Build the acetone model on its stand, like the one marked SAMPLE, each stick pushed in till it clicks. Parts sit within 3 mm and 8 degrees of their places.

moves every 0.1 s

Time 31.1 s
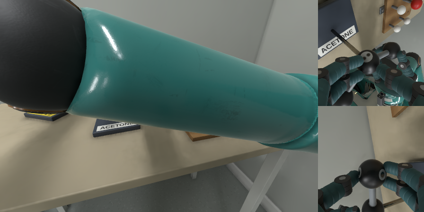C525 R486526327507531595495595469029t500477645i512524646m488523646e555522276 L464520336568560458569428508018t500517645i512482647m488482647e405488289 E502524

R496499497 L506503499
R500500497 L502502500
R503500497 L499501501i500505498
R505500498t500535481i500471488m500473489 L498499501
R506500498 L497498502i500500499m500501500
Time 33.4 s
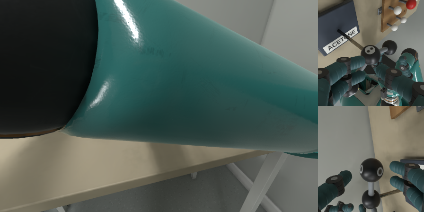C525 R489524320503530595499595470051t500465646i512533647m488534647e559523276 L457516340569559458567426504010t500513644i512486646m488487646e407484290 E502524

R525502504506487482500t500505500m500495500 L493493499519518500500t500487494i500510496m500511496
R538503510509482475500t500502500i500499500m500499500 L493495494526527500500t500507503i500496502m500495502
R547502513511478470500t500510498i500493499m500493499 L492495489530535498500t500507503i500497502m500495502
R554500514512476467500t500502500i500498500m500497500 L490495483529540496500i500495503e483486493
R557498512512475467500t500511497i500492498m500491498 L489496479526542494500e480485490
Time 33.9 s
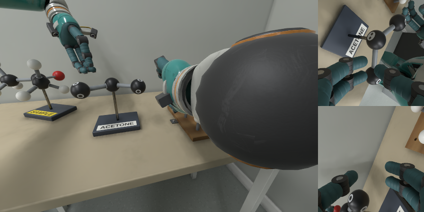C525 R509524324481517597550587494035t500474645i512526646m488527646e594506276 L452513335549577459548437439010t500514645i512487646m488487646e402479289 E502524

R558499508512475468500t500498500i500501500m500501500 L491497476520538493500e481486489
R559502505512475468500t500497501 L494498476514531493500e483492490
R558508500512475468500i500503501m500503501 L497499482507520495500
R555514496512476469500 L499503489503511497500
R548521491512477471500t500499500 L501502496
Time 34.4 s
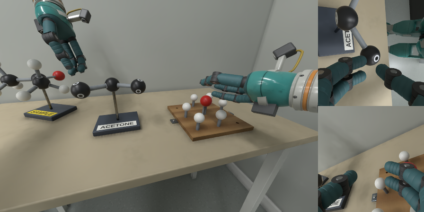C525 R538527325449518584582541541038t500472646i512527646m488527646e628477253 L449512325537582457505452413012t500515645i512486647m488486646e395475284 E502524

R541530486511478472500 L501502499500501500500
R529533485509481476500
R518530488507485481500 L500500500
R507522494504491489500
R501513499502496495500
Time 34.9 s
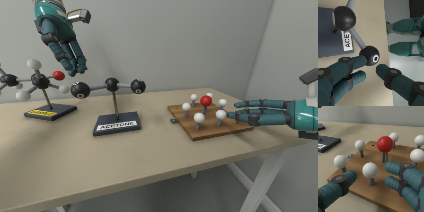C525 R552542318435530570574503567038t500472645i512527646m488527647e633475241 L449513325536582456504452413012t500515645i512486647m488486646e395475284 E502524

R498505501501498498500
R498501501
hold
R499500501
hold
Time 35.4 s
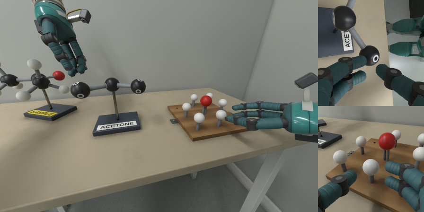C525 R552544318434531569572500569038t500472645i512527646m488527647e633476242 L449513325536582456504452413012t500515645i512486647m488486646e395475284 E502524

hold
R499500501
R497501502
R494503504501500500500
R492504506
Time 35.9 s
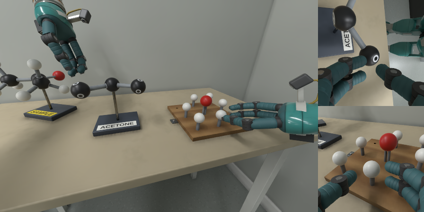C525 R550545320434531569572500569038t500472645i512527646m488527647e633477243 L449513325536582456504452413012t500515645i512486647m488486646e395475284 E502524

R491504508e494504512
R492503508t500504500i500496500m500496500
R494503506t500505500m500495500
R497502504t500505500i500495500m500495500
Rt500505500i500495500m500495500
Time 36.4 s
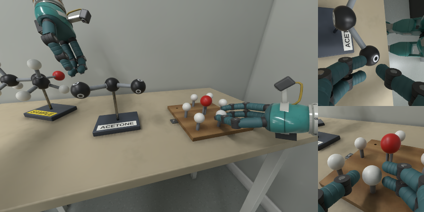C525 R547546323434531569572499569029t500477645i512523646m488522647e630479248 L449513325536582456504452413012t500515645i512486647m488486646e395475284 E502524

R499500501t500505500i500496500m500495500
Rt500505500i500496500m500495500
Rt500505500i500496500m500495500
Rt500499500i500496500m500500499
Ri500495500m500500499
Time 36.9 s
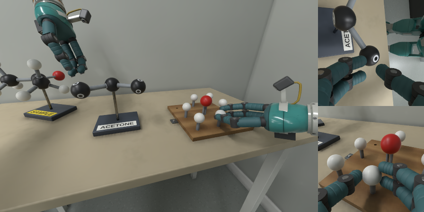C525 R546546323434531569572499569023t500479646i512518647m488519647e630479248 L449513325536582456504452413012t500515645i512486647m488486646e395475284 E502524

Rt500509497i500495499m500493498
R500498499t500518493i500491496m500487496
R500495499t500516494i500493497m500490497
R500488500t500515494i500491496m500489496
R500482500t500515494i500490496m500487496
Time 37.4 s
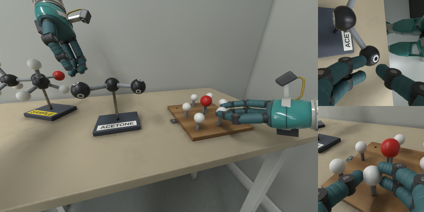C525 R546544323434531569572499569019t500482645i512517646m488518646e631478247 L449513325536582456504451413012t500515645i512486647m488486646e395475284 E502524

R499478500499501501500
R498478499496502503500
R494479496489504507500
R489482494481506512500
R483484491473509518500
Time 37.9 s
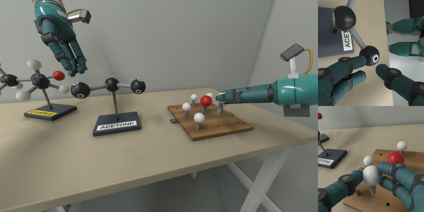C525 R544533321435534568575518563019t500482645i512517646m488518646e631470245 L449513325536582456504452413012t500515645i512486647m488486646e395475284 E502524

R478486489466512522500t500516494i500490496
R473489488462513524500
R470492488461514524500t500518493i500488496m500485495
R469496487460514524500t500520492i500486495m500483494
R468498487460514523500t500521491i500485494m500482493
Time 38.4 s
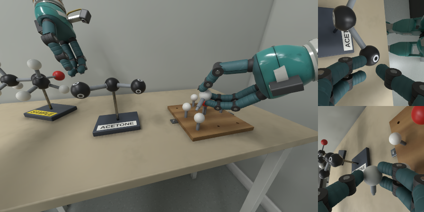C525 R530527315432548556563577512018t500482645i512517646m488518647e627462253 L449513325536582456504452413012t500515645i512486647m488486646e395475284 E502524

R466501487460513523500t500520491
R465503488460513522500
R464505488459513522500
R463506489459513521500
R463507489459512520500
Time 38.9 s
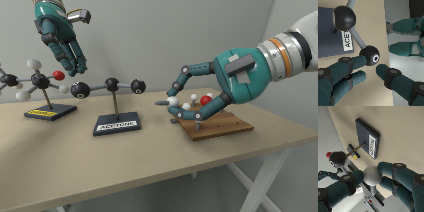C525 R508530308421551534518572433018t500482645i512517646m488518646e618465265 L449513325536582456504452413012t500515645i512486647m488486646e395475284 E502524

R463508489459512520500
R462509490459511519500
R462510491458510518500
R462509492458510518500
R463509493458510517500
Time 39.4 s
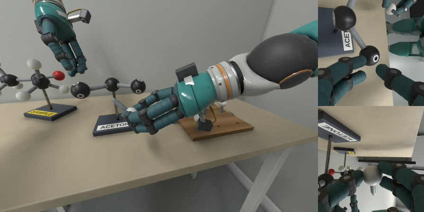C525 R487534302409539515486504401018t500482645i512517646m488518646e607478275 L449513325536582456504452413012t500515645i512486647m488486646e395475284 E502524

R464509494457509517500
R464508495457507516500
R466507497458506515500
R467504499460506514500
R473502502466505512500
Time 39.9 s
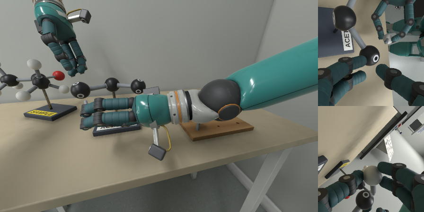C525 R468537301402518504484430430018t500482645i512517646m488518646e591490283 L449513325536582456504452413012t500515645i512486647m488486646e395475284 E502524

R480500504475503509500
R487498505485502505500t500517493i500487495m500483493
R493497505493501503500t500513495i500490497m500486495e490497504
R497498504e495496503
R499499502500500500500t500514495
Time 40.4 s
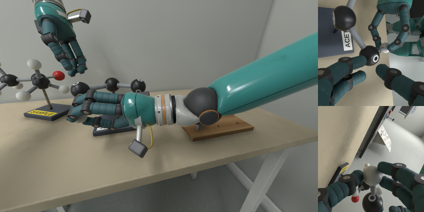C525 R463536303401511503489417446019t500482645i512517646m488518646e584491286 L449513325536582456504451413012t500515645i512486647m488486646e395475284 E502524

hold
hold
hold
hold
R500500502 L500501499
R499500504 L501502499
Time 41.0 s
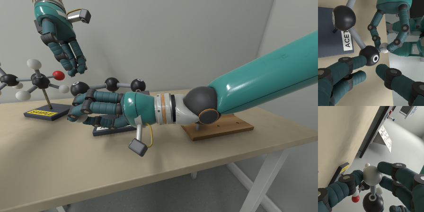C525 R463536304401511503489417446019t500482645i512517646m488518646e583490286 L449513325536582456504452413012t500515645i512486647m488486646e395475284 E502524

R498500504 L502505498
R498500503 L503508496
R499499503 L503509495
R499498503 L504509496
R498498504 L504508496
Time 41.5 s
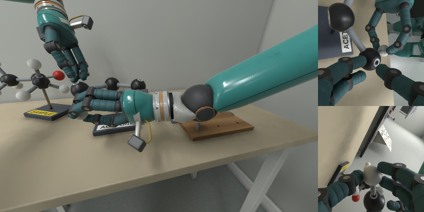C525 R462535305401511503489417446019t500482645i512517646m488518646e582489287 L451517323536582456504452413012t500515645i512486647m488486646e394477284 E502524

R498497504 L504508496
R498497504 L502506497
R499498504 L502503498
R499499503 L501502498
hold
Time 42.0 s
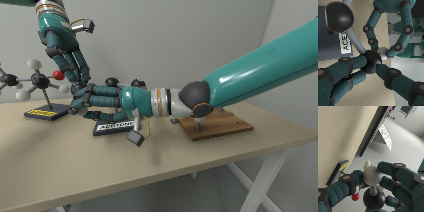C525 R462534307401511503489417446019t500482645i512517646m488518646e581488288 L452519322537582457505452412012t500515645i512486646m488486646e393478283 E502524

hold
hold
R499498502t500521491i500485494m500481492 L502503496
R498496505t500525488i500482492m500478490 L503505494i500499501
R497495507t500527486i500480491m500476489 L504506492
R496493510t500530484i500478490m500474488 L505508490
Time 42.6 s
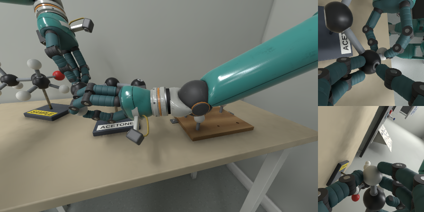C525 R461534308401512503489417446018t500482645i512517646m488518646e580487288 L452519322537583458505453412014t500515645i512484646m488485646e392478282 E502524

R496492511t500532481i500475488m500472486 L505510489
R496491512t500534479i500473487m500472487 L506511488i500502501
Li500503501m500504500
R496491512i500473487 Li500505501
Lm500506500
Li500507501m500507500
R496492511 Lt500504500i500503501m500503500
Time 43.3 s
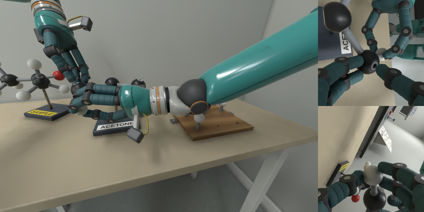C525 R461534308401512502489417446017t500483644i512517646m488517646e579486289 L452518321537584460506455411016t500515645i512482646m488482647e391478281 E502524

R498493508 L504510493i500503501
R499496504 L503508497
R500498501 L501505500
R501500498 L500502502i500501502m500501500
R502501497 L499499502m500499500
